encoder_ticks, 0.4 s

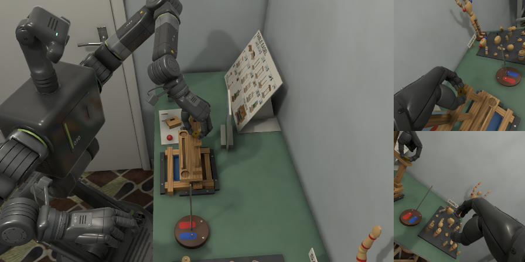R joints 147 104 -114 136 -90 57 -167, 371 -313 311, 39 18 -91, 82 38 42, 46, tips 15 16 124, 24 77 125, 6 77 125, -10 40 66, -21 39 59. L joints 137 33 -113 118 86 -65 77, 439 73 293, 1 1 -100, -99 16 -1, 17, tips 16 -31 124, 23 -63 125, 6 -62 125, -10 -41 57, -22 -41 51. Torso joints 275. Base. Camera 647 -621 1021, -20 68 -71, 96 28 0
3716,3235,752,3591,1023,2699,145,46,15,16,124,24,77,125,6,77,125,-10,40,66,-21,39,59,3602,2424,761,3394,3023,1311,2927,17,16,-31,124,23,-63,125,6,-62,125,-10,-41,57,-22,-41,51,275,0,0,2048

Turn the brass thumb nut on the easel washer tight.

3716,3235,753,3590,1025,2701,144,46,15,16,124,24,77,125,6,77,125,-10,40,66,-21,39,59,3477,2543,857,3317,3236,1443,2225,2,15,-44,120,23,-57,124,6,-55,122,-11,-42,56,-22,-42,50,274,0,0,2048
